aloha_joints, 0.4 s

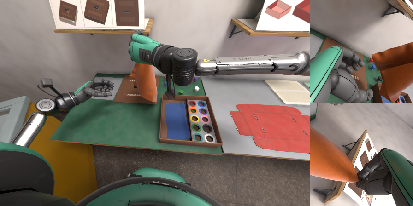R joints 104 31 -99 122 3 -44 10, 507 110 394, 98 15 -10, -15 99 1, 0, tips 11 43 124, 20 48 125, 3 52 126, -12 47 121, -28 49 110. L joints -23 39 25 121 99 -40 27, 440 274 224, 30 -91 -28, -95 -31 2, 51, tips 15 -14 125, 21 -80 126, 4 -80 126, -13 -80 121, -28 -83 109. Torso joints 273. Base. Head 8 46. Camera 120 11 560, 62 10 -78, 14 -99 -1
[-0.405, 0.673, 0.444, 2.111, 1.727, -0.694, 0.466, 0.53, 0.015, -0.014, 0.125, 0.021, -0.080, 0.126, 0.004, -0.080, 0.126, -0.013, -0.080, 0.121, -0.028, -0.083, 0.109, 1.816, 0.546, -1.721, 2.122, 0.045, -0.763, 0.177, 0.00, 0.011, 0.043, 0.124, 0.020, 0.048, 0.125, 0.003, 0.052, 0.126, -0.012, 0.047, 0.121, -0.028, 0.049, 0.110, 0.273, 0.000, 0.000, 0.000, 0.140, 0.803]

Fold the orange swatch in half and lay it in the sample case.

[-0.177, 0.844, 0.315, 1.954, 1.767, -0.775, 0.499, 0.57, 0.015, -0.011, 0.125, 0.021, -0.082, 0.126, 0.004, -0.082, 0.126, -0.013, -0.082, 0.121, -0.028, -0.084, 0.109, 1.818, 0.547, -1.721, 2.123, 0.046, -0.763, 0.176, 0.00, 0.017, 0.063, 0.117, 0.019, 0.037, 0.120, 0.004, 0.045, 0.123, -0.012, 0.047, 0.121, -0.028, 0.049, 0.110, 0.272, 0.000, 0.000, 0.000, 0.141, 0.803]
